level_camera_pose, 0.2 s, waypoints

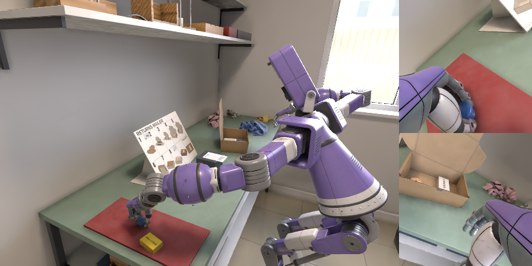R 550 460 1435, -1 100 -1, -80 0 60, 59, tips 15 10 124, 21 84 125, 4 84 125, -12 84 122. L -193 586 666, 0 100 0, 78 0 -63, 18, tips 15 -28 124, 24 -60 125, 7 -60 125, -10 -40 63. Base. Camera 1410, 1 34 94, 100 -2 0
R637615609499600499420500560059t500500500i500500500m500500500r500500500 L452647416500600500578500437018t500500500i500500500m500500500r500500500 B500500500

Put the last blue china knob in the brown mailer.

R637615609499600499420500560060 L452646417500600500578500437002t500495499i499504499m500503499r500500498
